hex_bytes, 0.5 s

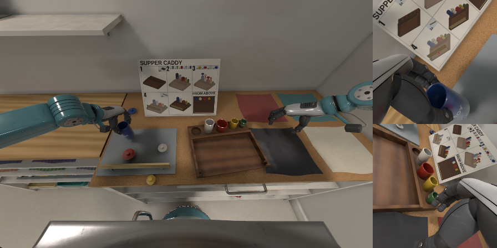R 398 412 311, 0 100 0, -82 0 57, 68, tips 15 5 124, 21 88 125, 4 88 125. L -275 437 329, 0 100 0, -26 -1 -97, 43, tips 15 -15 124, 22 -74 125, 4 -73 125. Base. Head 0 52. Camera 1356, 0 79 62, 100 0 0

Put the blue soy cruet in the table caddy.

800800800800800800489800800800800800800800800800BBF6916E1800800800B42800800800800800800800800800800800800800800
